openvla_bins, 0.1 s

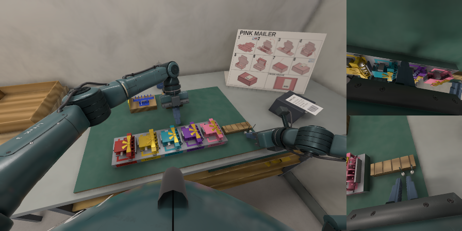R 322 80 535, -15 8 99, 97 -17 16, 13. L 20 24 560, 17 94 30, 97 -21 12, 0. Base. Head 0 46. Camera 1310, 0 -70 -72

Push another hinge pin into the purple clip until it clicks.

127 127 131 126 129 127 30 128 128 128 128 128 128 0 128 128 128 128 128
